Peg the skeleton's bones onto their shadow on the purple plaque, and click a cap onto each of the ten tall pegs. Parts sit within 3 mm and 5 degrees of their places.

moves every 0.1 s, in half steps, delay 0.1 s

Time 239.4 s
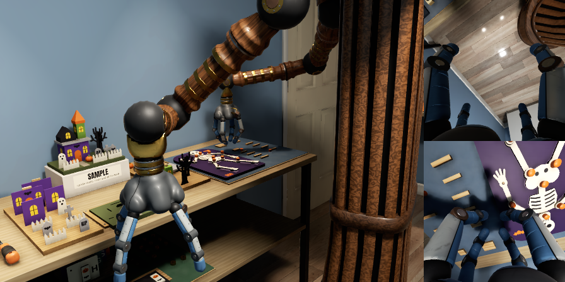C515 R518619700500600500408500539058t500460679i538500679m500537678r461500679e622531694 L466609432500600500554500584195t500610679i610500679m500390679r390500679e469553533

R530492530
R522494521
R515494512500500500500
R509496505
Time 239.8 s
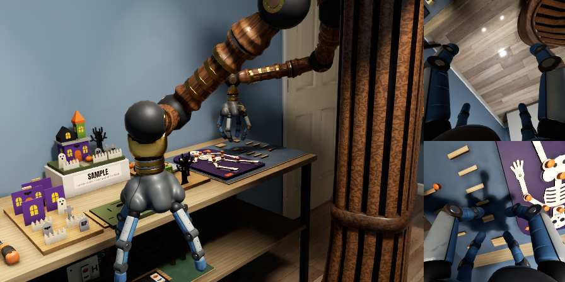C515 R524618707500600500408500539070t500456679i545500679m500545679r456500678e627529695 L466609432500600500554500584195t500610679i610500679m500390679r390500679e469553534

R506496502
hold
hold
hold
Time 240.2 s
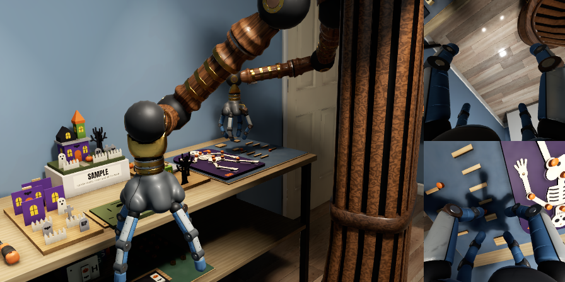C515 R525618707500600500408500539070t500456679i545500679m500545679r455500678e627529695 L466609432500600500554500584195t500610679i610500679m500390679r390500679e469553534

hold
R514508503t500505499i496500500m500497500r503500500
R527516507t500506499i491500500m500491500r508500500
R533520509t500506499i495500500m500490500r509500500
R527516507t500504500i495500500m500496500r504500500
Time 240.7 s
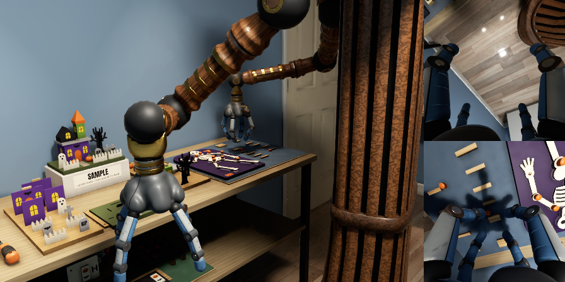C515 R529621709500600500408500539057t500461678i539500679m500538679r462500679e631530693 L466609432500600500554500584195t500610679i610500679m500390679r390500679e469553534

R519510507t500504500i496500500m500497500r504500500
R510506501t500501500i496500499m500497499r503500499
R504502499t500504498i492500497m500491497r508500497
R503500499t500500501i499500500m501500500r500499500
